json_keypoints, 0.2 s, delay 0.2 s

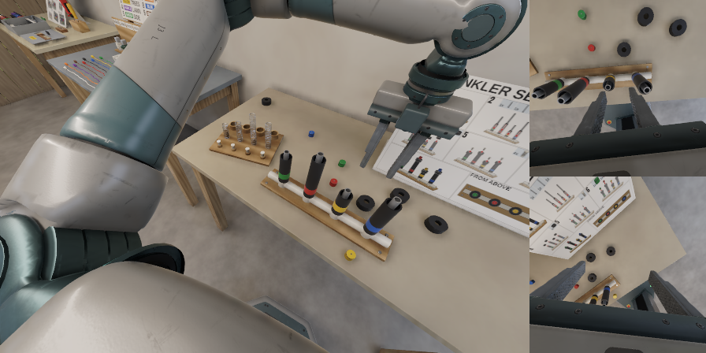R 603 -348 418, 0 0 -100, -83 -55 0, 128. L 503 -45 250, 0 0 -100, -10 -99 0, 46. Base. Camera 123 35 570, 56 31 -77, 48 -88 0
{"right": {"points": [602.8, -348.1, 538.4, 664.7, -307.0, 418.6, 541.5, -389.0, 418.2]}, "left": {"points": [502.8, -45.2, 370.2, 499.5, -78.1, 250.3, 506.3, -12.7, 250.2]}, "base": [0.0, 0.0, 0.000]}

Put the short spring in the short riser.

{"right": {"points": [602.8, -348.1, 538.2, 664.7, -307.2, 418.4, 541.5, -389.2, 418.1]}, "left": {"points": [538.4, 62.9, 371.3, 529.5, 31.3, 251.2, 546.2, 94.9, 251.3]}}
